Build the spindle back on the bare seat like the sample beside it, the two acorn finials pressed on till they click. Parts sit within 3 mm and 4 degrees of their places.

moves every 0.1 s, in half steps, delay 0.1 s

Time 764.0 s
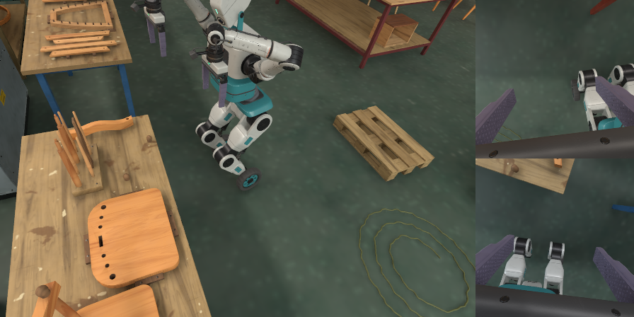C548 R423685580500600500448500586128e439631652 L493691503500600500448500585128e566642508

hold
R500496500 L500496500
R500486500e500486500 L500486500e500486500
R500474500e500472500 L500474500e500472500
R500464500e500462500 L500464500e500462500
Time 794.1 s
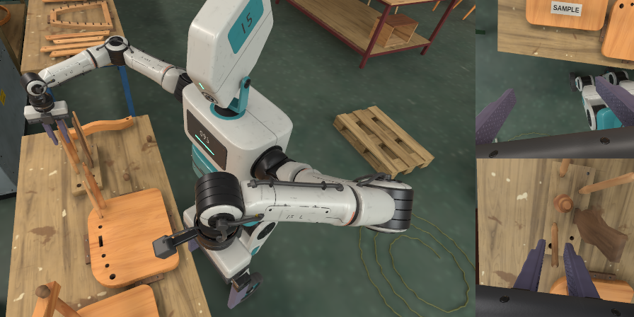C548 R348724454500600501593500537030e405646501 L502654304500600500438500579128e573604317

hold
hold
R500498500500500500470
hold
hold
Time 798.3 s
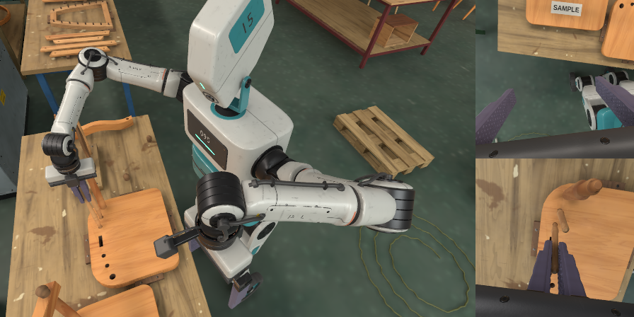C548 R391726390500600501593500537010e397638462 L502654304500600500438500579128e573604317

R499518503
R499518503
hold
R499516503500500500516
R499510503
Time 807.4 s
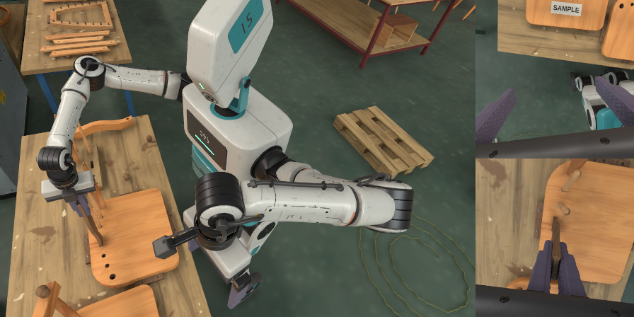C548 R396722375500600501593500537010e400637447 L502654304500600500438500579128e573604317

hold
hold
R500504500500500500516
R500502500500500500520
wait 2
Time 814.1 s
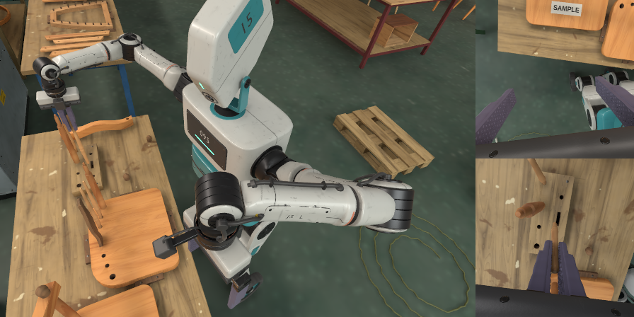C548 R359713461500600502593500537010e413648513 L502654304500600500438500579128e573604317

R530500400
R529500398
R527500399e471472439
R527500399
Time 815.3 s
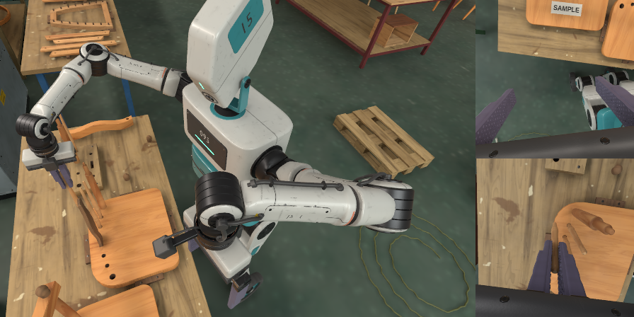C548 R378713393500600502593499537010e398636466 L502654304500600500438500579128e573604317

R533500402
R533500402
R539500404
R543502413497500499500
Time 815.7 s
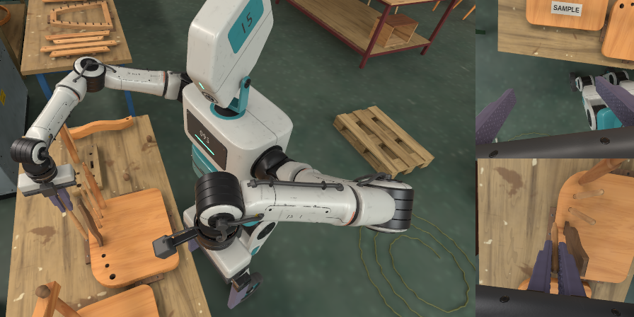C548 R386714371500600502593499537010e400637445 L502654304500600500438500579128e573604317

R554508439
R560512467
R555512492e504490495
R542512508
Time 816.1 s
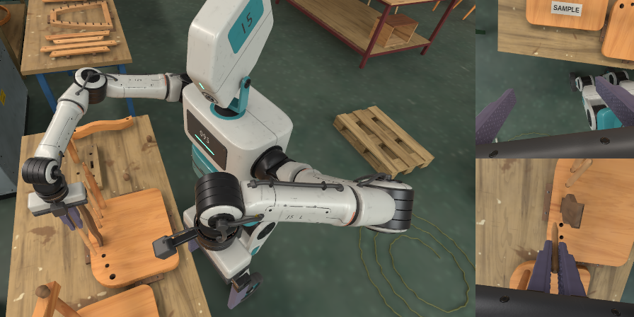C548 R398715360500600501593500537010e404638433 L502654304500600500438500579128e573604317

R525508510
hold
hold
hold
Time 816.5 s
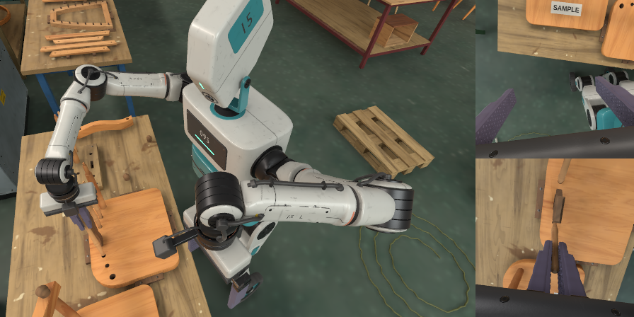C548 R403717361500600501593499537010e404636434 L502654304500600500438500579128e573604317

R498504501501500502500
R497512499
R499520498
R498526501
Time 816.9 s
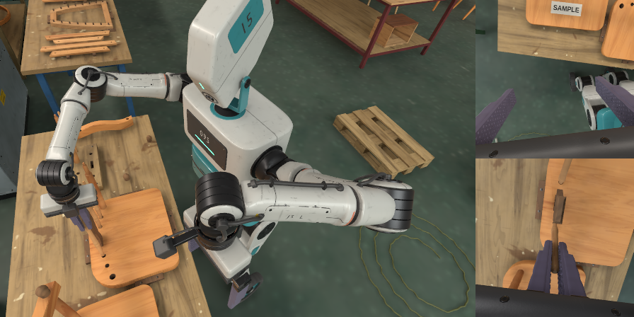C548 R403719361500600501593500537010e404637434 L502654304500600500438500579128e573604317

R498532501
R500536500
R500544500
R498548501
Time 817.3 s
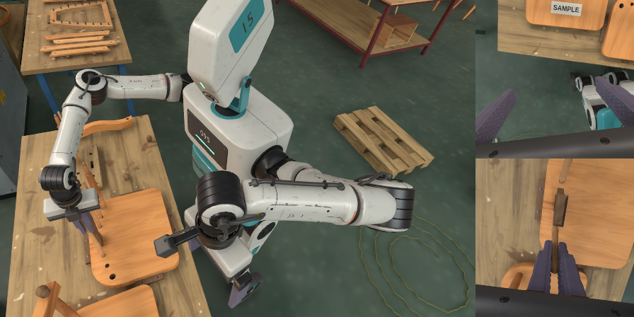C548 R403724361499600501593500537010e404640433 L502654304500600500438500579128e573604317

R499536503502500499500
hold
hold
R499510503500500500516
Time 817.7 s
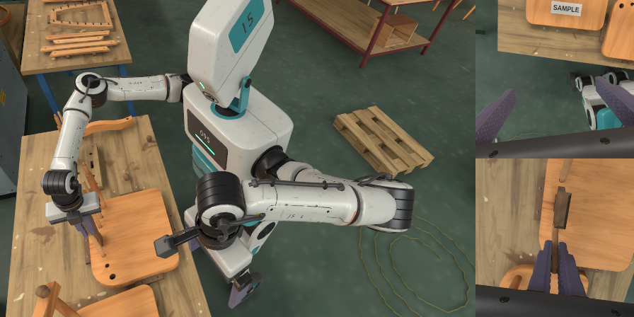C548 R403727361500600501593500537010e404642432 L502654304500600500438500579128e573604317

R499502503502500499520
R499500503
hold
hold
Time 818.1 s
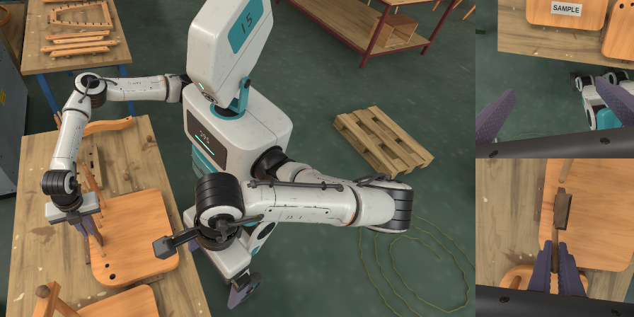C548 R402727361500600502593499537015e404642433 L502654304500600500438500579128e573604317

hold
hold
R500496500
R500474500
R500448500
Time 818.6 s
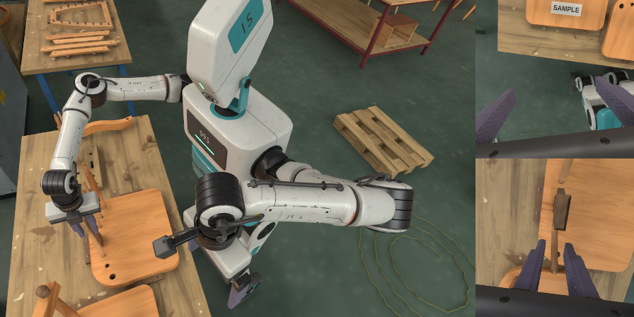C548 R403727361500600502593499537030e404641433 L502654304500600500438500579128e573604317

R500422500
R500406500
R494406510e509452518
R486418525500500500500
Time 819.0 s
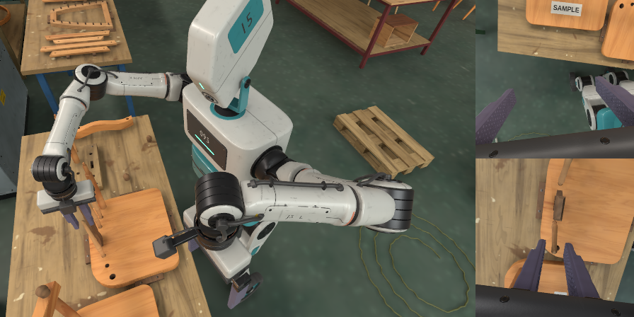C548 R402711361500600502593500537030e405634434 L502654304500600500438500579128e573604317

R474444549
R462470571500500500500
R453488584
R451498593
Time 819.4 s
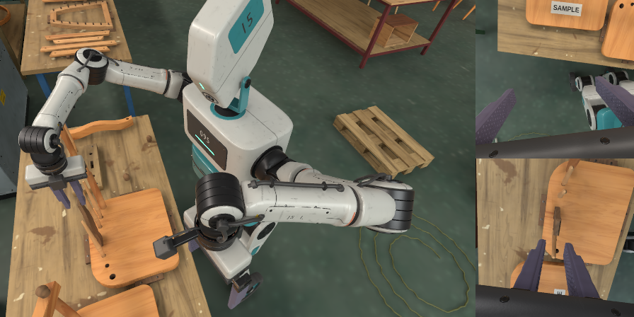C548 R397697371499600501593500537030e403628445 L502654304500600500438500579128e573604317

R451500593
R451500593e493506584
R449502593500500500500e499506581
R450500591
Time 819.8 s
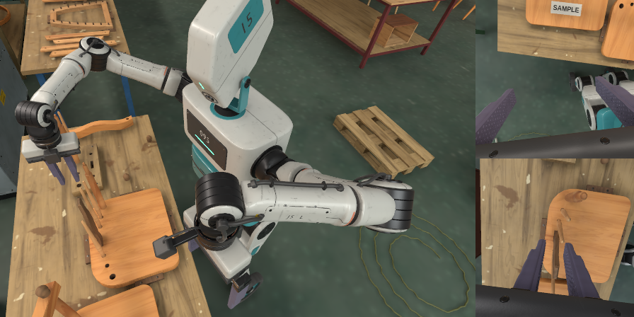C548 R386697392500600501593500537030e400629465 L502654304500600500438500579128e573604317

R450500591
R449500593
R451500593
R451500593
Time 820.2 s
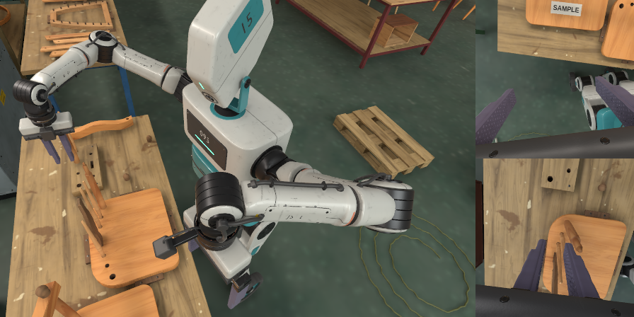C548 R375697412500600500593500537030e401633482 L502654304500600500438500579128e573604317

R450502591e517512554
R449502593
R450498591
R450500591
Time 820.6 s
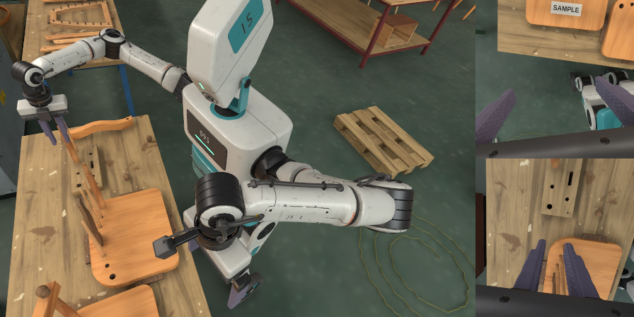C548 R363697433500600500593500537030e404637495 L502654304500600500438500579128e573604317

R451500593500500500500
R449500593
R451500593
R450502591
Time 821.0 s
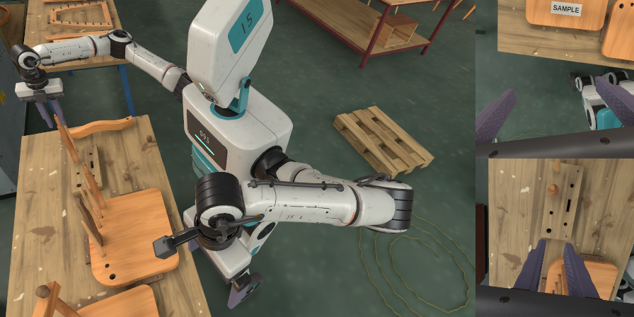C548 R352697454500600500593500537030e407641503 L502654304500600500438500579128e573604317

R450504591
R451510590e501498502
R457530583
R463544573
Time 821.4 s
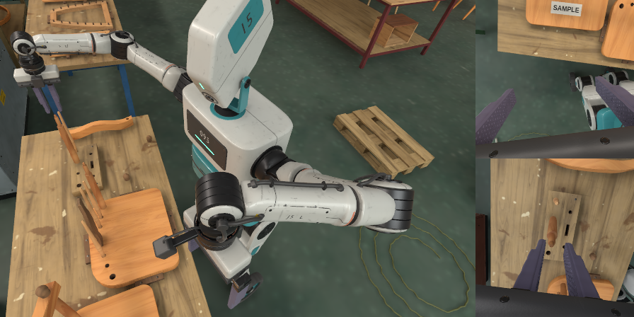C548 R341699474501600500593500537030e408643505 L502654304500600500438500579128e573604317

R474548554
R484538531
R493520513
R499506503
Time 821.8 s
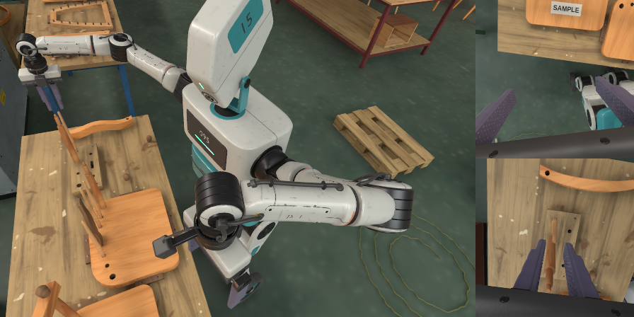C548 R335708486500600500593500537030e408645505 L502654304500600500438500579128e573604317

hold
hold
R499526498
R499554498
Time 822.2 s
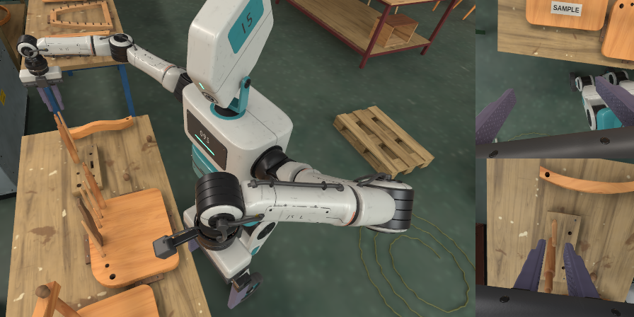C548 R335709487500600500593500537030e408646505 L502654304500600500438500579128e573604317

R500572500
R500578500
R500568500500500500500
R500550500
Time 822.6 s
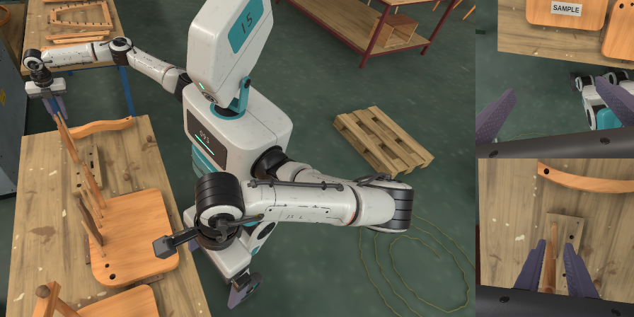C548 R335723487500600500593500537030e407650505 L502654304500600500438500579128e573604317

R499526498
R499508498
hold
R500498500500500500470
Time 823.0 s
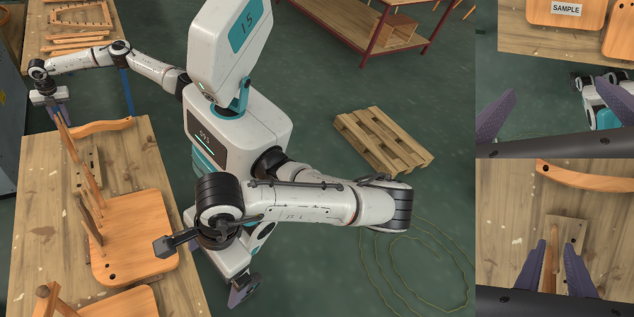C548 R335730486500600500593500537030e407652505 L502654304500600500438500579128e573604317

hold
hold
hold
hold
hold
